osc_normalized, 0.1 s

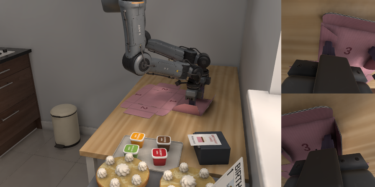R 323 -11 14, 0 0 -100, -46 -89 0, 0. L 398 132 30, 0 0 -100, -46 -89 0, 0. Base. Camera 71 -1261 648, -1 92 -39, 100 0 -2

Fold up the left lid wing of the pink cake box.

[0.000, 0.000, 0.000, 0.000, 0.000, 0.000, 1.00, -0.002, -0.008, -0.030, 0.000, 0.000, 0.000, 1.00, 0.000, 0.000, 0.000]
